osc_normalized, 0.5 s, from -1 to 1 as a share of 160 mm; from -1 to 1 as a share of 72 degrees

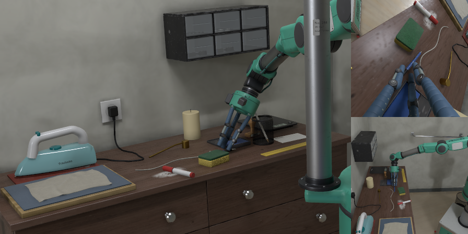R 752 578 31, -40 41 -82, -57 59 57, 27. Camera -1256 156 631, 93 28 -23, 27 -96 -7

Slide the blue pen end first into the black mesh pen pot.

[-0.015, 0.016, -0.092, 0.000, 0.000, 0.004, 0.57]
